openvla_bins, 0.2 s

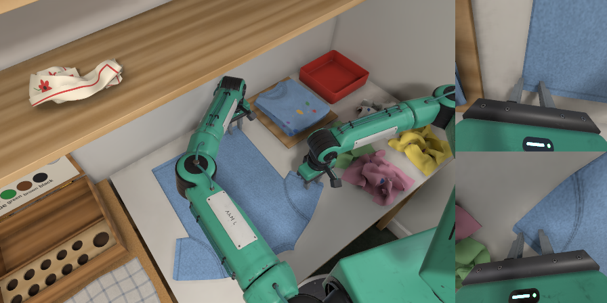R 277 103 1039, 6 58 81, -85 46 -26, 31. L 28 -86 1194, 6 58 81, -84 46 -27, 31. Base. Camera 938, -7 -58 -81

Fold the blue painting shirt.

127 129 128 128 128 128 49 126 128 126 128 128 128 49 128 128 128
